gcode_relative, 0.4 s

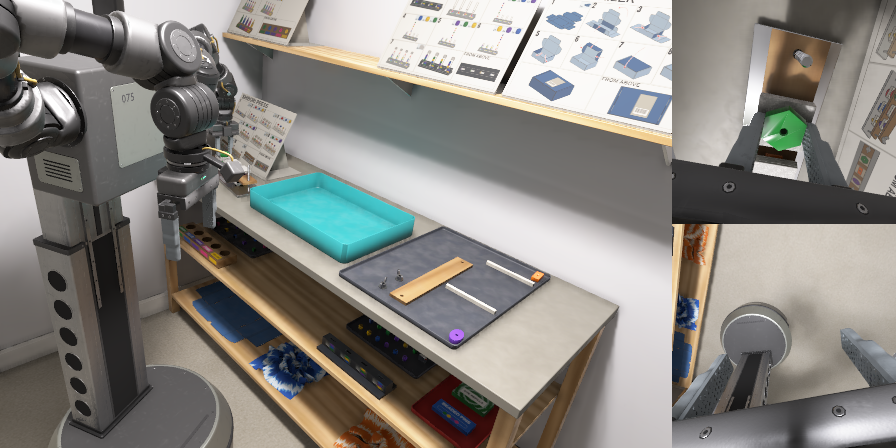R 422 -260 347, 0 0 -100, 13 -99 0, 110. L -175 769 98, 0 0 -100, 59 81 0, 39. Base. Camera 857 -840 733, -28 85 -44, 93 35 9

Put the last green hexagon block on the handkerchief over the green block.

T2 G91 G1 X0.4 Y-0.8 Z0.5 A0.0 B0.0 C0.0 S50.1
